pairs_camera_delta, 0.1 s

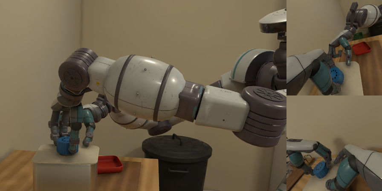R -218 139 1075, 2 67 -74, -100 -6 -8, 43, tips 26 14 154, 24 100 155, 9 54 91. L -217 131 1007, -6 98 18, 59 18 -79, 53, tips 21 -19 153, 30 -92 154, 6 -92 154. Camera 528, 6 -98 -19

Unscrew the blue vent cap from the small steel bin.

R: position x=-2 y=+9 z=+0 rotation rx=+0.6 ry=+0.2 rz=-0.5 grip=+5 thumb thumb_x=-5 thumb_y=-3 thumb_z=+0 index index_x=-2 index_y=+6 index_z=+0 middle middle_x=+0 middle_y=+0 middle_z=+0 | L: position x=-2 y=+1 z=+1 rotation rx=+1.7 ry=-19.8 rz=-3.6 grip=-16 thumb thumb_x=+1 thumb_y=-13 thumb_z=-1 index index_x=+0 index_y=+7 index_z=-1 middle middle_x=+0 middle_y=+2 middle_z=+0
